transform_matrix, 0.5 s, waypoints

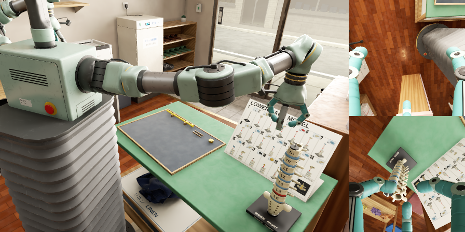R 165 -771 372, -1 0 -100, 97 -25 -1, 38, tips 0 -28 133, 24 14 133, -23 13 133. L 344 293 454, 0 0 -100, 0 -100 0, 142, tips 0 82 147, 71 -41 147, -71 -41 147. Base. Camera -592 -663 778, 82 28 -49, 34 -94 3
right matrix: 0.250 0.968 -0.009 0.165 0.968 -0.250 -0.002 -0.771 -0.005 -0.009 -1.000 0.372; gripper: 0.038; thumb: 0.000 -0.028 0.133; index: 0.024 0.014 0.133; middle: -0.023 0.013 0.133
left matrix: 1.000 0.001 -0.002 0.344 0.001 -1.000 0.000 0.293 -0.002 0.000 -1.000 0.454; gripper: 0.142; thumb: 0.000 0.082 0.147; index: 0.071 -0.041 0.147; middle: -0.071 -0.041 0.147
base: 0.000 0.000 0.000

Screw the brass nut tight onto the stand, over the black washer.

right matrix: -0.494 0.869 -0.010 0.251 0.869 0.494 0.002 -0.624 0.007 -0.008 -1.000 0.327; thumb: 0.000 -0.027 0.133; middle: -0.023 0.014 0.133
left matrix: 1.000 0.000 -0.002 0.344 0.000 -1.000 -0.001 0.293 -0.002 0.001 -1.000 0.454
